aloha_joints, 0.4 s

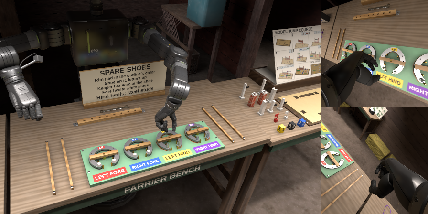R joints 90 66 -72 92 87 -71 6, 524 -357 301, 0 1 -100, 94 35 0, 10, tips 17 29 106, 17 65 108, 7 43 74, -10 40 66, -22 39 59. L joints 80 16 -73 46 88 -98 -105, 578 164 146, 26 27 -93, 65 67 37, 21, tips 15 -28 125, 24 -67 127, 6 -60 123, -10 -41 66, -21 -39 60. Torso joints 380. Base. Camera 1366 -294 920, -72 37 -59, 41 91 7
[1.405, 0.282, -1.272, 0.800, 1.533, -1.707, -1.829, 0.22, 0.015, -0.028, 0.125, 0.024, -0.067, 0.127, 0.006, -0.060, 0.123, -0.010, -0.041, 0.066, -0.021, -0.039, 0.060, 1.564, 1.153, -1.257, 1.604, 1.519, -1.232, 0.102, 0.10, 0.017, 0.029, 0.106, 0.017, 0.065, 0.108, 0.007, 0.043, 0.074, -0.010, 0.040, 0.066, -0.022, 0.039, 0.059, 0.380, 0.000, 0.000, 0.000]

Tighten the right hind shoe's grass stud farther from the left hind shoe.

[1.405, 0.281, -1.272, 0.799, 1.532, -1.707, -1.830, 0.74, 0.015, 0.013, 0.123, 0.016, -0.105, 0.124, 0.006, -0.042, 0.078, -0.010, -0.041, 0.065, -0.021, -0.039, 0.060, 1.564, 1.153, -1.257, 1.604, 1.519, -1.231, 0.102, 0.10, 0.017, 0.029, 0.106, 0.017, 0.065, 0.108, 0.007, 0.043, 0.074, -0.010, 0.041, 0.066, -0.021, 0.039, 0.059, 0.380, 0.000, 0.000, 0.000]
